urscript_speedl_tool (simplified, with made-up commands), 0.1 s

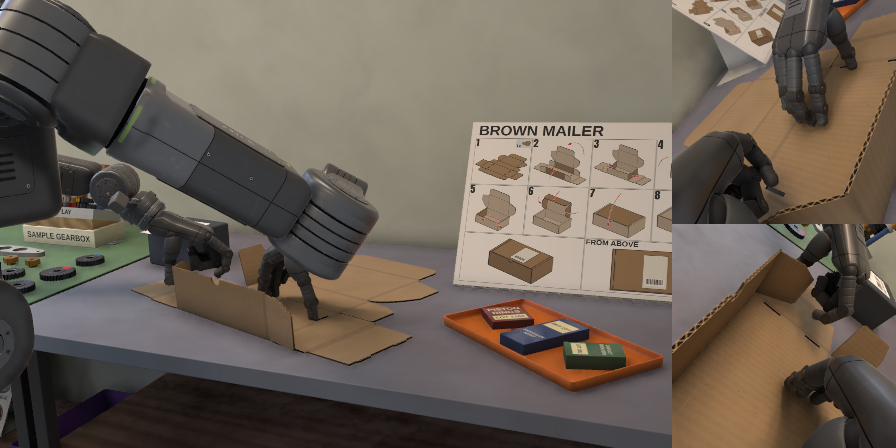R -95 412 1230, -2 100 4, -71 -4 71, 96, tips 15 -12 122, 21 106 124, 4 106 125, -13 107 122, -28 104 102. L -245 402 1328, 18 98 -11, -98 17 -10, 29, tips 16 -16 107, 16 -77 107, 6 -43 74, -10 -40 66, -22 -39 60. Base. Camera 427, -1 22 97, 100 4 0

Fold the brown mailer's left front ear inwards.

right: speedl(in_tool([0.000, 0.000, 0.000, 0.00, 0.00, 0.00]), a=5)
right: rq_move(21)
right: set_thumb([0.000, 0.000, 0.000])
right: set_index([0.000, 0.000, 0.000])
right: set_middle([0.000, 0.000, 0.000])
right: set_ring([0.000, 0.000, 0.000])
right: set_little([0.000, 0.000, 0.000])
left: speedl(in_tool([0.022, -0.055, 0.023, -0.05, 0.01, 0.44]), a=5)
left: rq_move(181)
left: set_thumb([0.000, 0.000, 0.000])
left: set_index([0.000, 0.000, 0.000])
left: set_middle([0.000, 0.000, 0.000])
left: set_ring([0.000, 0.000, 0.000])
left: set_little([0.000, 0.000, 0.000])
set_base([0.000, 0.000, 0.00])
